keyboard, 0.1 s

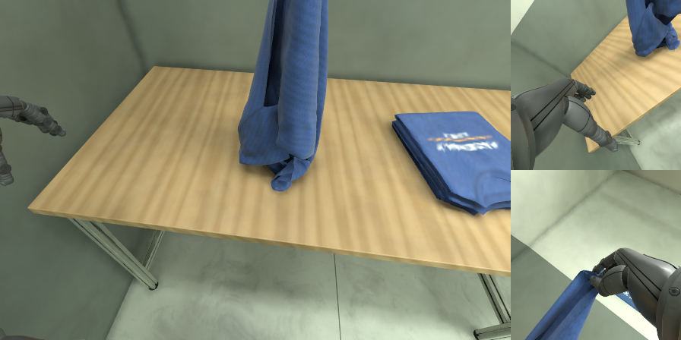R 65 -73 461, -24 49 84, -12 -87 47, 0, tips 15 44 100, 18 55 106, 3 46 103, -10 45 102, -24 47 92. L -322 247 251, 0 100 0, -15 0 -99, 81, tips 13 10 103, 18 -89 104, 3 -89 105, -11 -90 102, -24 -88 86. Base. Head 9 49. Camera 524, 0 75 66, 100 0 0

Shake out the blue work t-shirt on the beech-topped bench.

R> d1 r6 w1 i1 thumb 0 1 0
